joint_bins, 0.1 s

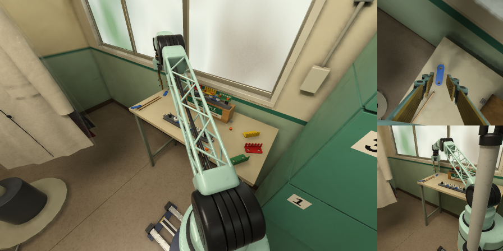R joints 36 66 39 0 76 28, 900 -635 64, -1 0 -100, -90 -44 0, 44. Torso joints 80. Base. Camera 31 144 666, 45 -58 -68, -79 -61 0

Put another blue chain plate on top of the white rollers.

128 130 129 128 125 128 64 128 128 128 128
